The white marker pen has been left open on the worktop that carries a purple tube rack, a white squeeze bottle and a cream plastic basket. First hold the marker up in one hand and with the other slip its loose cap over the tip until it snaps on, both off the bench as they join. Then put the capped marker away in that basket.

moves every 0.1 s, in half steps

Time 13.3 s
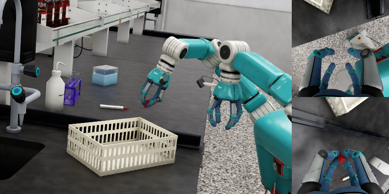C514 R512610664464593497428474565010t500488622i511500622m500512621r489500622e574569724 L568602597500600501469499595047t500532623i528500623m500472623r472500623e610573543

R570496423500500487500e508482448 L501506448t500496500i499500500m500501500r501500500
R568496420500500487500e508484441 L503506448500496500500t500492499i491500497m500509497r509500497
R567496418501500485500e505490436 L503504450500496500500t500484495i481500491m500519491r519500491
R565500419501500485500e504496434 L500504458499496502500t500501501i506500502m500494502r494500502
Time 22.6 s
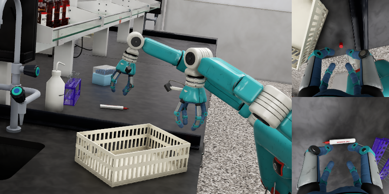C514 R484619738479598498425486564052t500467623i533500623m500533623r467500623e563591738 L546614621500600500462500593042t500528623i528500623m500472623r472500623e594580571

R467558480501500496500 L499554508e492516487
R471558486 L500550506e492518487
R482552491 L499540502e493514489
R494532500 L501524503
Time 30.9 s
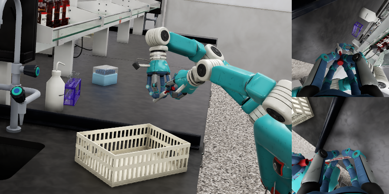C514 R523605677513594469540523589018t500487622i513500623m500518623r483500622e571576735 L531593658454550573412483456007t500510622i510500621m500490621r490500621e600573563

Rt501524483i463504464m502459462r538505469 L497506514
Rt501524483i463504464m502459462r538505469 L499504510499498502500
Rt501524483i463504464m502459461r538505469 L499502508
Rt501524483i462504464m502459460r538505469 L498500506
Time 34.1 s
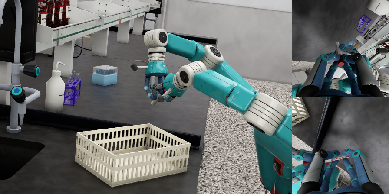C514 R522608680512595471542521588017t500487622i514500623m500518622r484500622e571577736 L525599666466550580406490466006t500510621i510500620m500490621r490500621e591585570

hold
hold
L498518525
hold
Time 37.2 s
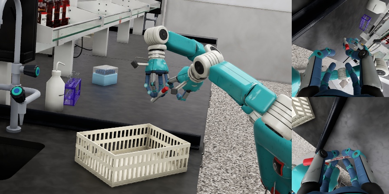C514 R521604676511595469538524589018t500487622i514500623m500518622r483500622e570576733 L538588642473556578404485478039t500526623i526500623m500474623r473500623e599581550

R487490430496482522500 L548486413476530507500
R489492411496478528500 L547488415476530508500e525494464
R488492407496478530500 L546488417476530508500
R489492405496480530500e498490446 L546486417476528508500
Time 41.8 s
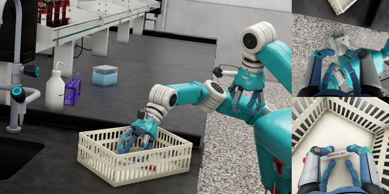C514 R502632587461577450457532584043t500471623i529500623m500528623r474500621e567600670 L576582571504594533428480567040t500526623i526500623m500473623r473500623e623576526

R503502499r482500504
R506488502r482500504
R510470508t500496500i503500501m500504500r478500503 L500496500
R515448518i503500500r481500501
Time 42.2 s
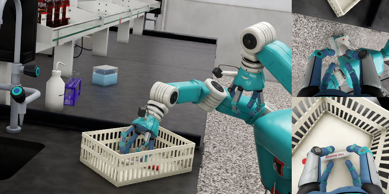C514 R503629588461578451457532584044t500471624i529500623m500529623r461500625e567598671 L576582571504594533428480567040t500526623i526500623m500473623r473500623e623577527

R520426526m500503500r493500500
R528410535r510500499
R534406542r515500499
R540406548r513500499
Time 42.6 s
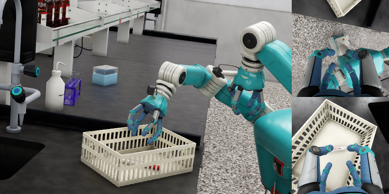C514 R508613595461578451457532584050t500468624i531500623m500532623r461500624e567586681 L576582571504594533428480567040t500526623i526500623m500473623r473500623e623576527

R545412554e515434565
R547424559
R547438559
R538456549
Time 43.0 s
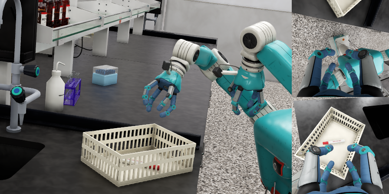C514 R518597607460577451457532584050t500468624i532500623m500532623r467500624e571574696 L576582571504594533428480567040t500526623i526500623m500473623r473500623e623576527

R527470533
R514484515
hold
R502496501
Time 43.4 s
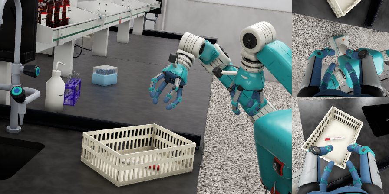C514 R521593611461578451457532584050t500468624i532500623m500532623r468500624e572571701 L576582571504594533428480567040t500526623i526500623m500473623r473500623e623576527

hold
hold
hold
hold
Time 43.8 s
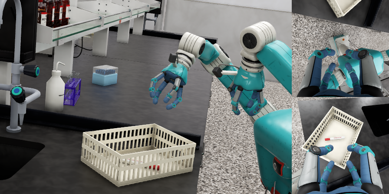C514 R522593611461578451457532584050t500468624i532500623m500532623r468500624e572571701 L576582571504594533428480567040t500526623i526500623m500473623r473500623e623576527

hold
hold
hold
hold
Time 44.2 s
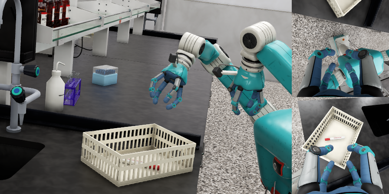C514 R521593611461578451457532584050t500468624i532500623m500532623r468500624e572571701 L576582571504594533428480567040t500526623i526500623m500473623r473500623e623576527

done
